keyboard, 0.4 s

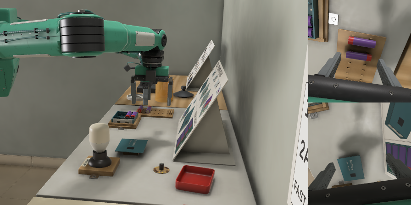R -2 309 1196, 0 100 0, 99 0 -12, 110. L -23 397 1561, 0 100 1, 12 -1 99, 78. Camera 460, 1 25 97, 100 -2 0

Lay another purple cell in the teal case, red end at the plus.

L> d8 f19 s1
